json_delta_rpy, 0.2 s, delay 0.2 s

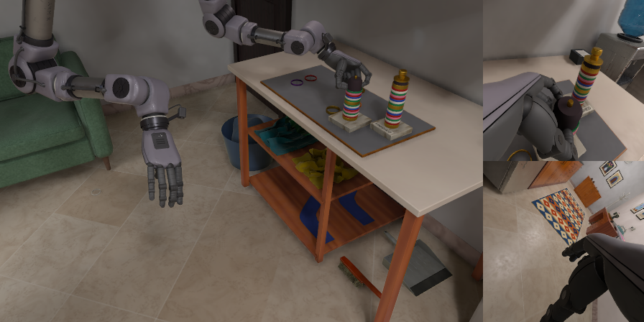R 299 -288 765, -8 -23 -97, 89 -46 3, 96, tips 15 -12 123, 26 105 124, 5 106 125, -16 106 122, -40 102 103. L 525 353 794, 48 -50 -73, -66 -75 8, 25, tips 15 -18 109, 23 -72 109, 5 -44 67, -12 -41 60, -27 -39 54. Base. Camera 855 -779 1363, -45 66 -59, 84 54 -4

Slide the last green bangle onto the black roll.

{"left": {"position": {"x": -13.3, "y": 8.7, "z": 1.2}, "rotation": {"roll": 0.0, "pitch": 0.4, "yaw": 0.2}, "grip": 0.28, "thumb": {"thumb_x": 0.0, "thumb_y": 3.1, "thumb_z": 0.5}, "index": {"index_x": -0.1, "index_y": -2.8, "index_z": -0.5}}}
